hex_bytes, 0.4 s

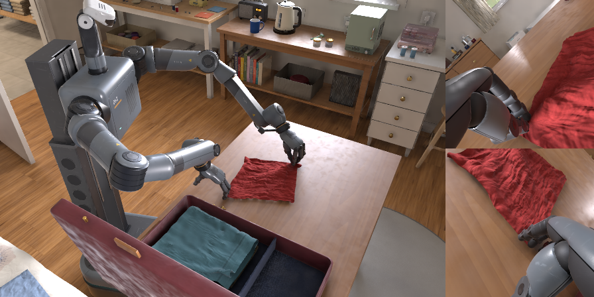R -64 1020 1056, -27 95 13, 96 28 -9, 96, tips 17 -13 122, 29 106 123, 6 108 124, -18 107 121. L 285 1028 1212, 14 98 -15, -64 21 74, 0, tips 15 -40 124, 24 -51 125, 6 -47 124, -13 -47 121. Base. Camera 1054, -1 62 79, 100 2 0

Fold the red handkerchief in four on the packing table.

7F77F98018008008000008008008008008008008007F1805800800800800800800800800800FFF800800800800800800800800800800800800800800800
